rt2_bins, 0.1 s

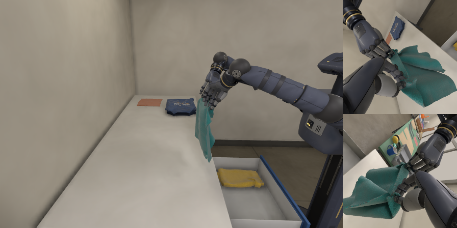R 683 -38 1195, 43 -1 -90, 4 100 0, 2, tips 15 40 124, 21 58 125, 7 57 127, -13 50 121, -28 52 109. L 686 93 1196, 43 -1 -90, 3 100 1, 0, tips 17 -42 123, 22 -55 125, 9 -53 126, -13 -49 122, -28 -50 109. Base. Camera 867 899 1487, 0 -93 -38, -100 0 0

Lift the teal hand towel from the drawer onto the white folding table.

0 128 128 128 128 128 128 255 128 128 128 128 128 128 128 128 128 128 128 128 128 128 128 128 128 128 128 128 128 255 128 128 128 128 128 128 128 128 128 128 128 128 128 128 128 146 128 128
